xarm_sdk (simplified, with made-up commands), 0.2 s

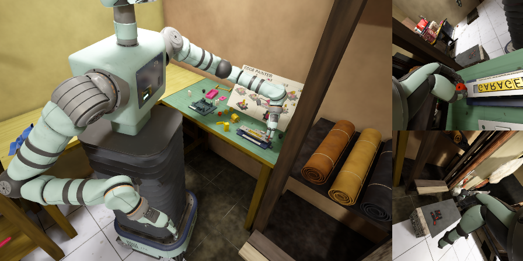R 241 -321 65, 0 0 -100, 100 0 0, 81, tips 13 -10 103, 18 89 104, 3 90 105. L 539 245 58, 0 0 -100, -12 99 0, 14, tips 14 -26 104, 21 -52 105, 6 -54 105. Base. Camera 439 -581 725, -23 73 -64, 95 30 0
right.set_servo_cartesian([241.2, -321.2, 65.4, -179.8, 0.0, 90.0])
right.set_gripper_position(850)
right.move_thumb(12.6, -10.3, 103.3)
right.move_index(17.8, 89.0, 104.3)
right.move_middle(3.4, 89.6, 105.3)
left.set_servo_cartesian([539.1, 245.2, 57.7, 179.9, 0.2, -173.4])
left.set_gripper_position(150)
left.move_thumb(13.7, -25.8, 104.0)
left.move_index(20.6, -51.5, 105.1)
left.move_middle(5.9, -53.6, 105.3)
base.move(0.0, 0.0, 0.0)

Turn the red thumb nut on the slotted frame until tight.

right.set_servo_cartesian([241.5, -321.2, 65.5, -179.8, 0.0, 90.0])
left.set_servo_cartesian([540.1, 245.0, 57.9, 179.9, 0.1, -194.4])
left.set_gripper_position(0)
left.move_thumb(11.7, -35.8, 101.0)
left.move_index(19.2, -44.6, 102.9)
left.move_middle(4.7, -45.7, 102.2)
base.move(0.1, 0.1, 0.0)
